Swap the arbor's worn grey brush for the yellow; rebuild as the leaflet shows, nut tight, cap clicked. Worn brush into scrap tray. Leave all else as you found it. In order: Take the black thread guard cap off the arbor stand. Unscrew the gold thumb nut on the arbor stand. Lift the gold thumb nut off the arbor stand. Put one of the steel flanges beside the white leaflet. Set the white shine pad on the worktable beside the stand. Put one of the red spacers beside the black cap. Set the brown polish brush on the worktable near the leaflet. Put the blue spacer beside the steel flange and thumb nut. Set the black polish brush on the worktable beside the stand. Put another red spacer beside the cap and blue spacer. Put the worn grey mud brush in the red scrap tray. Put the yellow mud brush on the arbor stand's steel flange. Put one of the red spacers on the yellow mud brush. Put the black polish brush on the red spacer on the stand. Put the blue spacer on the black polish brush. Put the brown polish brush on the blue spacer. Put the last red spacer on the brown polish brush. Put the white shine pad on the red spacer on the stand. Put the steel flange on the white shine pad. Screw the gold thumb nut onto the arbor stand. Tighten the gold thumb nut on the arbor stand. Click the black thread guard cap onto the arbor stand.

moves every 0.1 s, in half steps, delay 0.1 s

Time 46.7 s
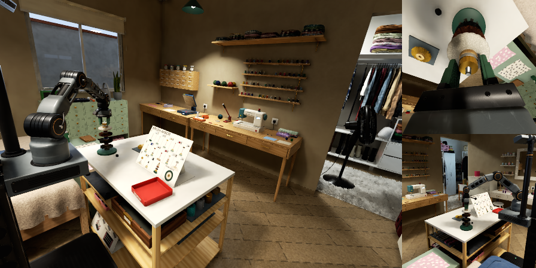C518 R322603585500600500400500499042e326518508

R500500498500608500500
R500500500500608500500
R500500500500608502500
R500500500500608502500
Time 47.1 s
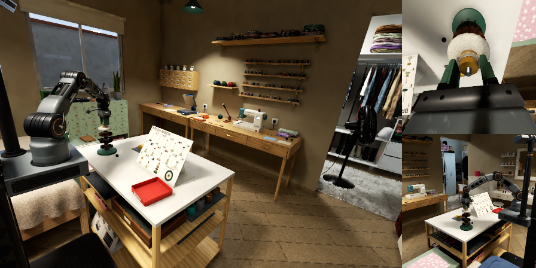C518 R322603585500600500432500573042e326518508

R500498500500608500500
R500498500500608500500
R500500500500608500500
R502500500500608500500
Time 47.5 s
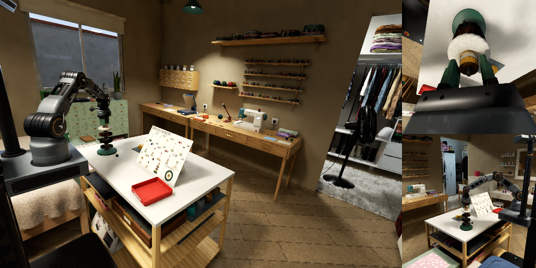C518 R322603585500600500509500600042e326518508

R500500500502608500500
R500500500502608500500
R500500498500608500500
R500500500500600500500
